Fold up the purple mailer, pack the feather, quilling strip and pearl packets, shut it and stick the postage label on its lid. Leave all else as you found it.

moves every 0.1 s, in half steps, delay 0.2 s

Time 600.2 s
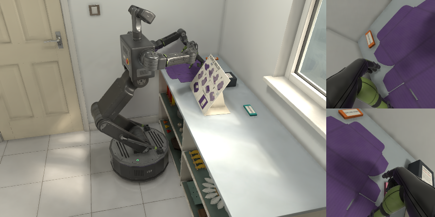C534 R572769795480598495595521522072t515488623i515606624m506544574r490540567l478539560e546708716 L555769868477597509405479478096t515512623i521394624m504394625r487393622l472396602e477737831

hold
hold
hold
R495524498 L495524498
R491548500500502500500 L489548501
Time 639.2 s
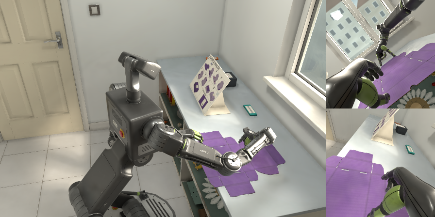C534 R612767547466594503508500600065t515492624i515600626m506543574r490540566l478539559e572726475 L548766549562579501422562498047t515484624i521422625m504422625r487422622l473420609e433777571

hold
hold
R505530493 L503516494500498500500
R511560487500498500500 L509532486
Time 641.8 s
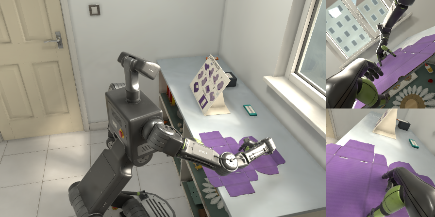C534 R614781545466594503506500600067t516491624i515603625m506543574r490540566l478539559e571731479 L552780547561579501421562498047t515484624i521422625m504422625r487422622l473420609e432776568

L527496508e533504514
Rt496504501i498501499 L519484506e528504519
L512472505501500502500e528502523
L508458502499500503500e531502524
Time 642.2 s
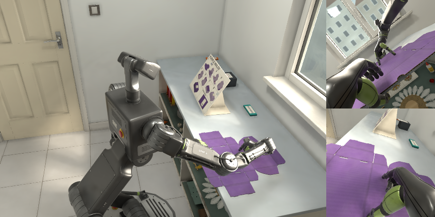C534 R614781545466594503506500600067t516491624i515603625m506543574r490540566l478539559e571731479 L558783548562579501421562498047t515484624i521422625m504422625r487422622l473420609e438777569

R497516499 L506448503499500503500e533500519
Rt496505501 L509440504t500498500e543500525
L514434504t500497500e553498531
L519434506501500497500e560494536
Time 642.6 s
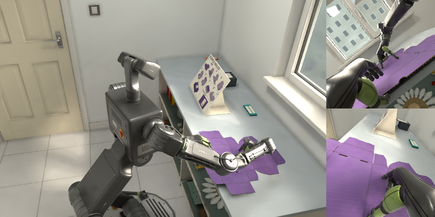C534 R614781545466594503507499600067t516490624i515601625m506543574r490540566l478539559e570731479 L560775549560580501420560498049t515486624i521422625m504422625r487422622l473420609e444777574

Rt496506501 L522434507500500496500e562490535
L524436507500500496500t500497500e563486537
Rt495507501i498503498 L530438509500500491500e562482535
Ri498503498 L534440509499500489500t500497500e561478538
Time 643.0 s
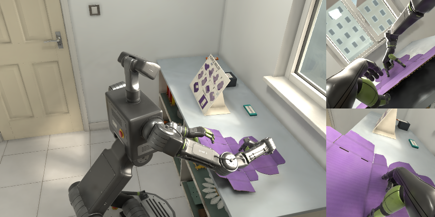C534 R614781545466594503507499600068t516490624i515601625m506543574r490540566l478539559e570731479 L563761550562579502421562498048t515485624i521422625m504422625r487422622l473420609e456776581

Rt495508502 L537444510501500488500e559476534
Ri498504498 L541446512501500488500t500496500e553476526
Ri498505498 L545450512501500488500e553472531
Rt495508501i498505497 L550454512500500487500t500496500e549472528
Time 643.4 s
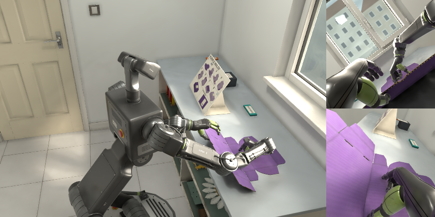C534 R614781545466594503507500600068t515490624i515601625m506543574r490540566l478539559e570731479 L571747551568574502426568498048t515485624i521422625m504422625r487422622l473420609e470771589

L551458514500500484500e544472526
Rt495508501i499505497 L553462514499500482500e541468530
Rt495509502i499506497 L542472511500500487500e529476521
L519486506
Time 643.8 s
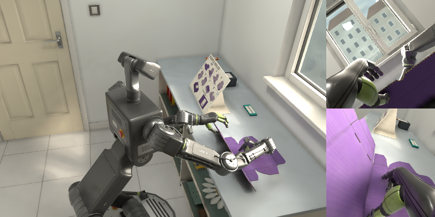C534 R614781545466594502507500600068t515490624i515602625m506543574r490540566l478539559e571731479 L582737554575566502434575498047t515484625i521422625m504422625r487422622l473420609e481765595

Ri498506497 L488506499499500503500
Ri498506497 L455528492499500512500
Rt494508501i498506497 L437546488501500518500t501496500
Ri498506497 L434554488500500521500
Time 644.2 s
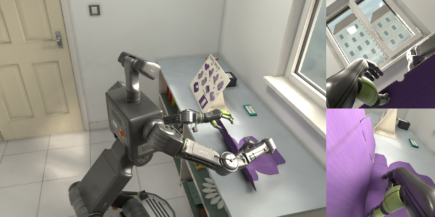C534 R614781545466594502507500600067t516492624i515603625m506543574r490540566l478539559e571731479 L586734555578563502437578498047t515484625i521422625m504422625r487422622l473420609e484763598

Rt494508501 L441560487499500519500t500499500
Ri499507496 L447568490499500519500e455520501
L452572492501500518500t500501499e454518504
L458574493500500516500e451518501
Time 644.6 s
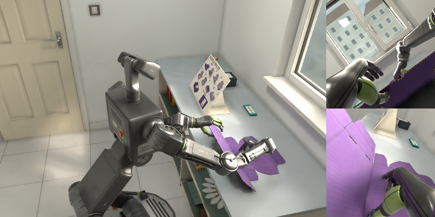C534 R614781545466594502507500600067t515491624i515603624m506543574r490540566l478539559e571731479 L572746552569573502427569498044t515481625i521422625m504422625r487422622l473420609e475768596

R496504500 L455552492499500514500t500502500e461514499
R496480500 L447512494499500514500
R497452499504502498500i499506497 L458478502500500516500t500505500i500497500m500497500r500496500l500497500
R501428493507504496500t501499500i501500500e504478461 L480464513501500515500t500504500
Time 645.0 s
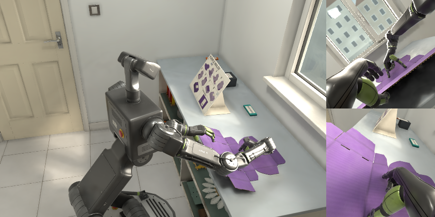C534 R614781544466594501507501600066t514493624i515605624m506543574r490540566l478539559e571730479 L562760550560580502420560497045t515482624i521422625m504422625r487422622l473420609e465772597

R505422479512504493500t504494499i501497501e502474449 L500460521500500513500t500506500i500494500m500495500r500494500l500497500
R511426469518504488500t505493499i501497501e493484440 L511460524498500513500i500496500l500497500
R516434457525506484500t503494499i500501500 L520466533494500514500t500505500i500495500m500495500r500495500l500495500
R519442447533508480500 L526476545489496517500e543476516
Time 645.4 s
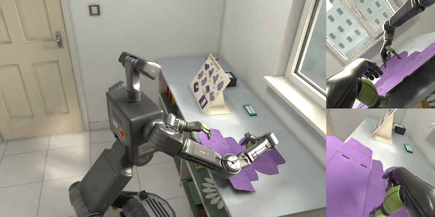C534 R614768543469595507509496600062t512496625i515603625m506543574r490540566l478539559e571727471 L556755552550586502414550497054t515487624i521419625m504419625r487418622l473417609e469771597

R521448439537510476500i500504499 L535494561479488520500t500505500i500496500m500495500r500496500l500495500e538468541
R523452433540510474500 L541512576470482525500i500497500e530460568
R527456431540510474500t500497499i500503499 L546524589462480527500t500504500i500496500m500496500r500496500l500496499e519454581
R527458431540510474500 L548528594458478527500t500503500e511450580
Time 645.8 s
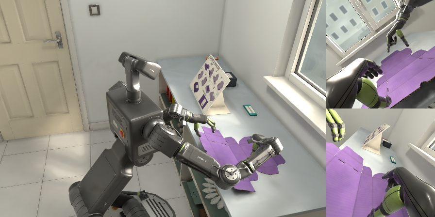C534 R620755532485594530512472595068t515490624i515603625m506543574r490540566l478539559e566726453 L562751561538592495408538489064t515493624i521414625m504413625r487413622l472411609e478765601

R519468447533508480500 L549530596456476528500t500504500i500496500m500496500r500496500l500497499e510456561
R509484475515504490500 L549532596457476530500e513470532
L537524573467482522500
R498498501 L515510533
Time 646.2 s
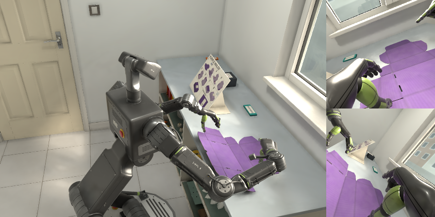C534 R626746519505583555510444582072t515488623i515605624m506543574r490540566l478539559e557728441 L573757580521593471406510466073t515497624i521409625m504409625r487409622l472407608e481755617

hold
hold
L496498500
L496498502500500500500
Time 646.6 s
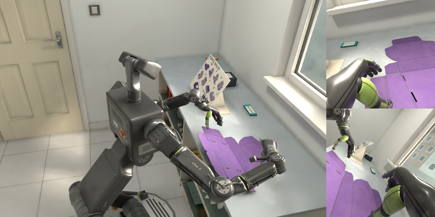C534 R626746518507582556509443582072t515487623i515606624m506543574r490540566l478539559e557728440 L578760589514590458409495459077t515499624i521408625m504407625r487407622l472406607e483753619

R497498504
R497498504 L498498501
R497498504
R496498502502500499500
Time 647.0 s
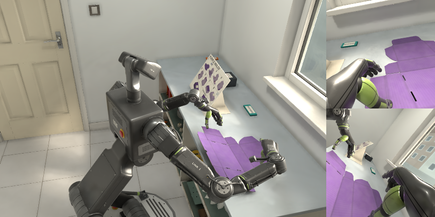C534 R626746518507582556510443582072t515487623i515606624m506543574r490540566l478539559e557728440 L577760589514590458409495459077t515499624i521408625m504407625r487407622l472406607e483753619

hold
hold
hold
Lt500502500i499498500m500506499r500501500
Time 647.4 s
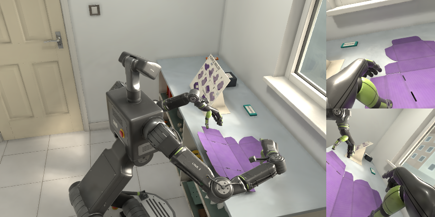C534 R626746518507582557509442581072t515487623i515606624m506543574r490540566l478539559e557728440 L578760589514590458409495459077t515499624i521408625m504407625r487407622l472406607e483753619

Lt500506500i497493500m501526491r500518497l501508502
Lt500510499i495490499m501541473r501543481l504532500
Lt500510499i495490498m502537458r503548457l507553479
Lt500507499m504521462r502531453l505544457
Lr502510470l502520457
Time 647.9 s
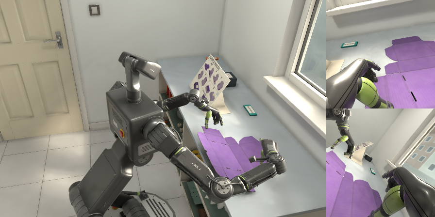C534 R626746519507582557509443581072t515487623i515606624m506543574r490540566l478539559e557728440 L578760589514590458409495459071t515507624i517398625m503444606r487441610l475430609e483753619

Lm500501492l500500475
Lm500500497l500498491
L498504501r500499495l501499496
L504532503
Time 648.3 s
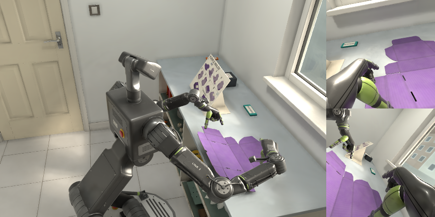C534 R626746519507582557509443581072t515487623i515606624m506543574r490540566l478539559e557728440 L578760589514590458409495459072t515512623i515394624m506456575r490461571l478461562e483753619

L506562503r500500498
R498498501 L500568500r500500499
L492558498
L488550499
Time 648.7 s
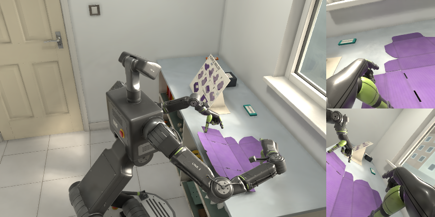C534 R626746519507582557509443581072t515487623i515606624m506543574r490540566l478539559e557728440 L579770590514590458409495459072t515512623i515394624m506456574r490460567l479461559e481755618

L488546499
L493540499
L495532498
L495522498
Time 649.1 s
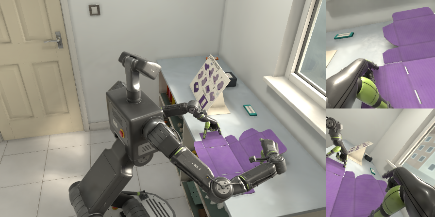C534 R626746519507582557509443581072t515487623i515606624m506543574r490540566l478539559e557728441 L577781589514590458409495459072t515512623i515394624m506456574r490460566l479461559e476759616

L495520498
Li498503501
Li498504501
Li498504501
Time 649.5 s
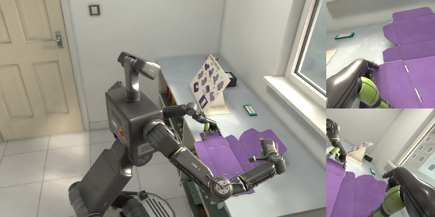C534 R626746518507582557509442581072t515487623i515606624m506543574r490540566l478539559e557728441 L577782589517590459409499458073t515512623i517392623m506456574r490460566l479461559e474761615

L497520499i497505501
L497522499498500508500
L496524500i497505502
Li497506502
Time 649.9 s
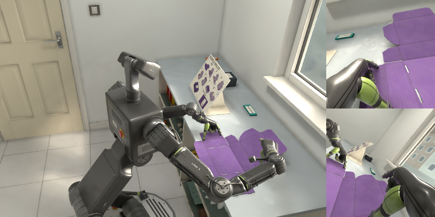C534 R626746518507582557509442581072t515487623i515606624m506543574r490540566l478539559e557728441 L577782589518590459409500458074t515513623i516392623m506456574r490460566l479461559e474761615

hold
hold
Rt501501500 Li497506501
Rt517510503i502507497m500500506r500500501
Rt548539497i505520490m499511531r500500517l501499506 Li496507502
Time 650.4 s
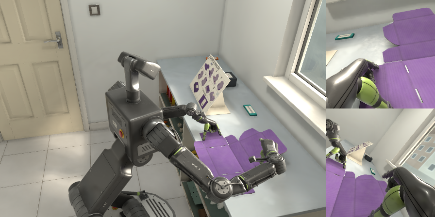C534 R626746518507582557509442581072t515487623i515606624m506543574r490540566l478539559e557728441 L577782589518590459409500458074t515513623i516393623m506456574r490460566l479461559e474761615

Rt558568479i508529482m497554550r496527548l496508530
Rt536587459i509531477m498597527r493579545l487542544 Lt500498501
Rt495579455i507520482m500595492r493597513l478575522 Li496508502
Rt477549471r497573483l485572494
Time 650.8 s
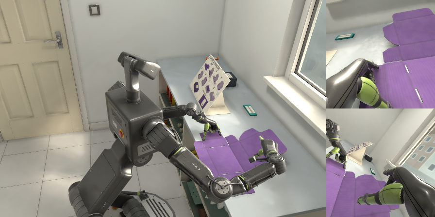C534 R626746518507582557509442581051t563524620i520622616m505558611r490542590l481539571e557728441 L577782589518590459409500459074t515513623i516393623m506456574r490460566l479461559e474761615

Rr499531481l496538485
Rt490506498i501503496m500504495r500510490l501513489
R501504497498502501500l501505495 Lt500497501
R511532469495508498500r500502498 Li496508502
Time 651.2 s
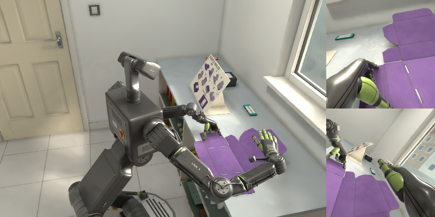C534 R626746518507582557509442581029t559602575i526640601m504652604r483641601l459618590e557728441 L577782589519590459409500459074t515513623i516393623m506456574r490460566l479461559e474761615

R520564439491516496500 Li496509502
R522578427488520495500
R524578426488520495500
R524576426487520493500
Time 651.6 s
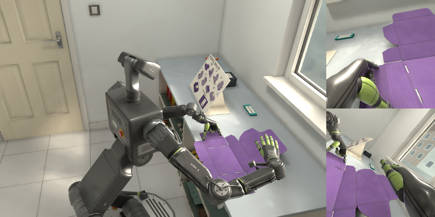C534 R628753511511584554514445583028t555604575i527640601m504653602r482645597l460623585e554729438 L577782589518589459409500459074t515513623i516393623m506456574r490460566l479461559e474761615

R525578428487522493500e481508485 Li496510502
R525578428487522493500e484510491
R523578433486520496500e488518499 Lt500496501i496511502
R523576454486516496500e498524513 Li496513503
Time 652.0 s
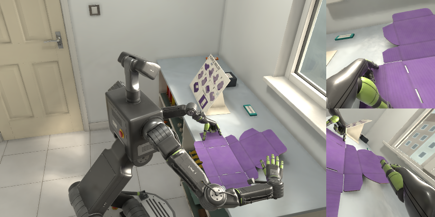C534 R634770494523587543525452584028t555604575i527640601m504653602r482645597l460623585e549731434 L577782589518590459409500459074t515513623i515393623m506456574r490460566l479461559e474761615

R523568483487514498500 Li496514503
R520554528488508499500 Li496516503
R514540565489502501500
R510520581494498501500 Li497516503
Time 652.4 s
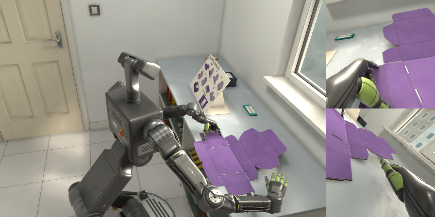C534 R640787483531590532535458584028t555604575i527640601m504653602r482645597l460623585e548736436 L577782589518590459409500459073t515513623i515393623m506456574r490460566l479461559e474761615

R503506582497496499500
R501498581499494498500 Li497515503
R499496582500494500500
R498494581500492500500
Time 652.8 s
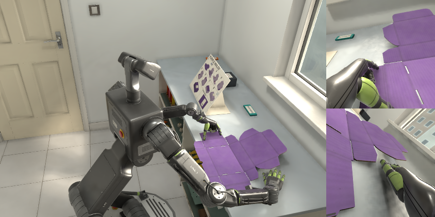C534 R642793498530591528535463586028t555604575i527640601m504653602r482645597l460623585e553740445 L578782589519589460409500459072t516512623i515395623m506456574r490460566l479461559e474761615

R497490579500492500500e521498534
R496486577500490500500i500504495 Lt499497501
R494476574502488499500i500503496 Lt498497501
R486448562506478503500i500503496
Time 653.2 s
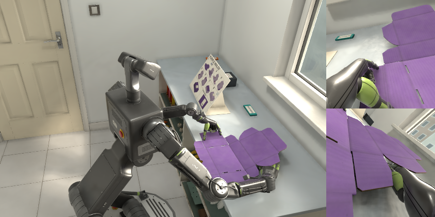C534 R642792516528591529530463588028t555604575i527640601m504653602r482645597l460623585e557741453 L578782589519589460409500459072t516512623i515395623m506456574r490460566l479461559e474761615

R477418546509468509500
R463410529509464516500
R449414519508462523500
R433426506504462528500
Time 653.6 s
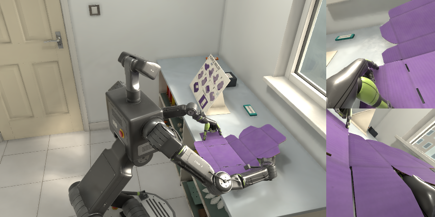C534 R639782529520591537516460590028t555604575i526641601m504653602r482645597l460623585e562738459 L578782589519589459409500459072t516512623i515395623m506456574r490460566l479461559e474761615

R419438498497464529500t501500499e511470487
R409452488491468525500e502474470
R406464482486474521500t505499499e493482461
R416486484483482514500t505499499e485488460
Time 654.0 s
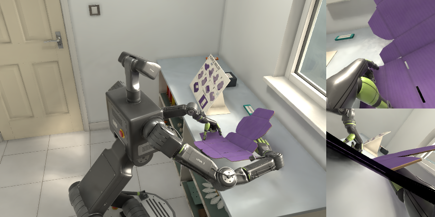C534 R624766532492591540498459591027t552605575i526641601m504653602r482645597l460623585e565732458 L578782589518589459409500459072t515512623i515395624m506456574r490460566l479461559e474761615

R429504491480490506500i502503496e487488464
R442518490474496498500
R456520485468498492500t499500500i501503496
R470520478465498485500m502501499 Li496513503
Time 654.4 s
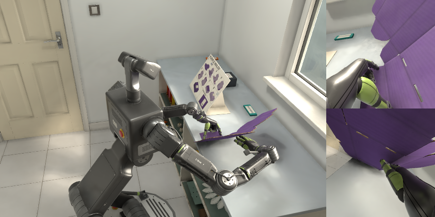C534 R605763528477594526489471595028t557604574i526640601m503652603r482645597l460623585e563728449 L578782590518589459409499459072t515513623i516396624m506456574r490460566l479461559e475760615

R480520475462498480500t499500500
R487518475463498474500m501501499
R492516477466498475500 L492526498
R493516483476500481500
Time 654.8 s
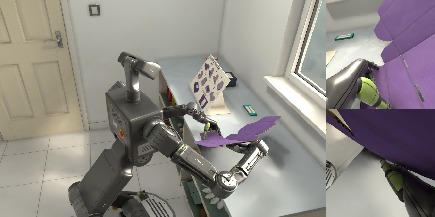C534 R598768522487599500487499599028t556604574i526640601m505653602r482645597l460623585e561724444 L578782589518589459409500459071t515512623i515396624m506456574r490460566l479461559e474761615

R493516490484500488500
R493512495
Lt500497501
R501500502500500500500
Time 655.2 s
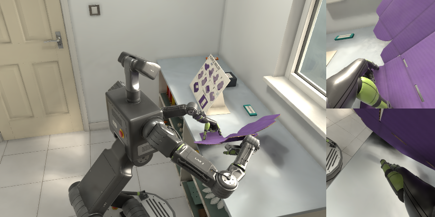C534 R596772517502598480488520597028t556604574i526640601m505653602r482645597l460623585e561722442 L578782589518589459409499459071t515512623i515396624m506456574r490460566l479461559e474761615

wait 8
Lt500497501
hold
hold
hold
R499496503503500501500
R504484512515500510500
